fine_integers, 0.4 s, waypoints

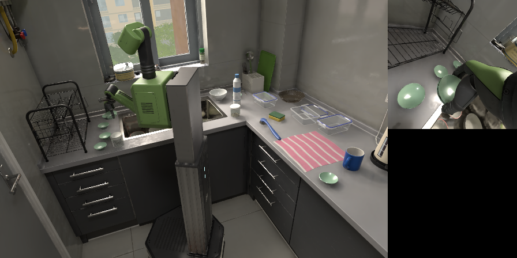R 531 -332 968, 0 0 -100, 75 -66 0, 71, tips 15 4 124, 23 92 125, 6 90 125, -10 43 56. Base. Camera -416 1022 1710, 23 -83 -51, -97 -22 -8
53110,-33197,96807,28584,12995,53,7147,1522,421,12432,2338,9175,12541,609,8962,12505,-998,4268,5576,0,0,0

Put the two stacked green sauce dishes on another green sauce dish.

65092,-38678,91404,28654,13451,258,5695,1590,2618,12328,2294,8052,12660,635,7922,12368,-996,4271,5570,2,0,-4
